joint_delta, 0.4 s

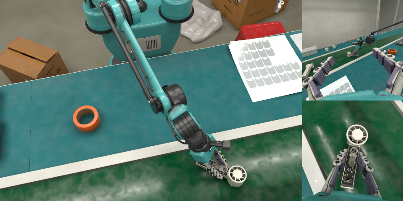R joints -19 67 111 21 62 -40, 812 173 776, 34 45 -83, 80 -60 0, 33. L joints 73 3 136 86 101 95, 358 390 1067, 88 -48 -7, -47 -88 11, 116. Torso joints 22. Camera 1051 -67 1714, -51 4 -86, 16 99 -4

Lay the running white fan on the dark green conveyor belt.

R500502500499501500527
